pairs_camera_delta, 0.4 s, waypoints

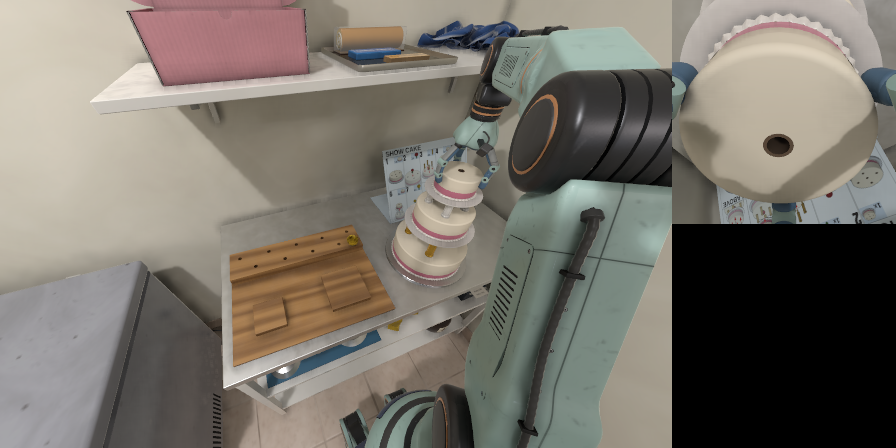R 332 -134 607, 1 70 71, -71 -49 50, 103, tips 0 -63 147, 49 29 146, -51 30 147. Base. Head -21 45. Camera 683, 0 -71 -71

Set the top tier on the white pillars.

position x=+0 y=+1 z=+1 rotation rx=+0.1 ry=+0.1 rz=+0.0 grip=+25 thumb thumb_x=+0 thumb_y=-13 thumb_z=-1 index index_x=+16 index_y=+9 index_z=+0 middle middle_x=-14 middle_y=+8 middle_z=+0
